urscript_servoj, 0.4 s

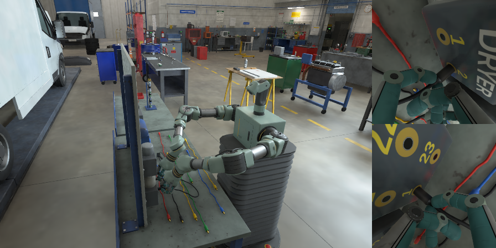R joints 96 9 -115 83 -133 71 65, 646 -17 103, 50 0 -87, -87 -1 -50, 15, tips 0 28 103, 9 -1 133, -8 -1 133. L joints 99 28 -119 92 -123 43 74, 647 88 116, 49 -30 -82, 87 18 46, 16, tips 0 -28 102, 10 1 134, -10 1 134. Torso joints 306. Base. Camera 821 1081 973, -27 -87 -42, -96 29 1
servoj([1.6723, 0.1630, -2.0063, 1.4406, -2.3299, 1.2425, 1.1346]) # right
rq_move(228) # right
set_thumb([0.000, 0.028, 0.103]) # right
set_index([0.009, -0.001, 0.133]) # right
set_middle([-0.008, -0.001, 0.133]) # right
servoj([1.7215, 0.4891, -2.0750, 1.6111, -2.1423, 0.7469, 1.2974]) # left
rq_move(226) # left
set_thumb([0.000, -0.028, 0.102]) # left
set_index([0.010, 0.001, 0.134]) # left
set_middle([-0.010, 0.001, 0.134]) # left
set_torso([0.306])
set_base([0.000, 0.000, 0.0000])

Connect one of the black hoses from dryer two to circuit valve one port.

servoj([1.6741, 0.1646, -2.0069, 1.4483, -2.3331, 1.2449, 1.1404]) # right
rq_move(225) # right
set_index([-0.009, -0.003, 0.120]) # right
set_middle([0.010, -0.003, 0.120]) # right
servoj([1.7238, 0.4935, -2.0755, 1.6202, -2.1505, 0.7487, 1.3041]) # left
rq_move(163) # left
set_index([0.032, -0.019, 0.144]) # left
set_middle([-0.033, -0.019, 0.145]) # left
set_base([0.000, 0.000, 0.0001])
